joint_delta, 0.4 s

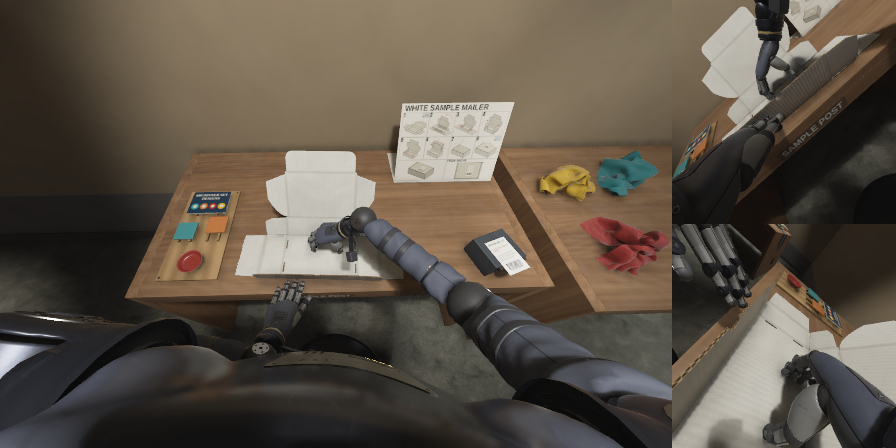R joints 33 7 -59 71 58 -57 -49, 455 88 17, 3 1 -100, 1 100 1, 72, tips 15 4 124, 22 91 126, 5 90 125, -12 91 121, -28 93 108. L joints 5 48 -88 129 -34 -83 96, 215 146 29, 5 0 -100, -100 -4 -5, 30, tips 56 -104 75, 27 -146 95, 6 -152 103, -17 -145 97, -40 -121 87. Torso joints 822. Base. Head 8 57. Camera 115 9 720, 54 8 -84, 14 -99 0

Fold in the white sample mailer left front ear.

R495496494470499503491485t506504500i499500500m500494501r500500500l500500500 L535777428481374865542499t500500500i500499500m499499499r500500500l500498497 B500500500
